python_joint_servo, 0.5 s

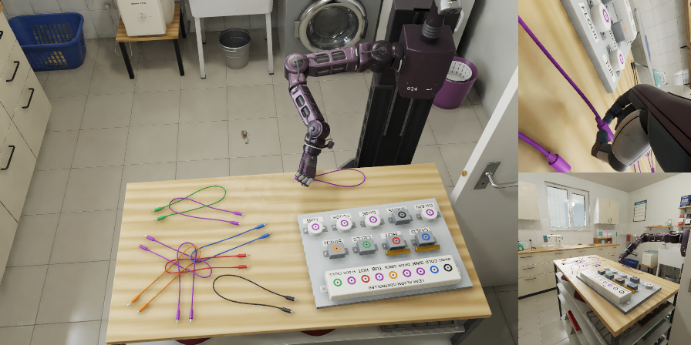R joints 65 84 -82 110 38 -51 30, 469 -429 45, 8 -44 -90, 99 16 1, 1, tips 14 29 90, 15 49 92, 5 37 55, -8 33 50, -18 33 45. Torso joints 674. Base. Camera 1495 -451 1427, -61 -8 -79, -9 100 -3
arm.servo_j([1.137, 1.468, -1.438, 1.928, 0.670, -0.883, 0.525])
arm.gripper.move(0.001)
arm.move_thumb(0.014, 0.029, 0.090)
arm.move_index(0.015, 0.049, 0.092)
arm.move_middle(0.005, 0.037, 0.055)
arm.move_ring(-0.008, 0.033, 0.050)
arm.move_little(-0.018, 0.033, 0.045)
torso.move(0.674)
base.move(0.000, 0.000, 0.000)

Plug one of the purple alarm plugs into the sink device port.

arm.servo_j([1.319, 1.476, -1.243, 1.819, 1.289, -1.019, 0.271])
arm.gripper.move(0.000)
arm.move_thumb(0.015, 0.036, 0.087)
arm.move_index(0.016, 0.042, 0.088)
arm.move_middle(0.005, 0.038, 0.053)
arm.move_ring(-0.008, 0.034, 0.048)
arm.move_little(-0.018, 0.034, 0.043)
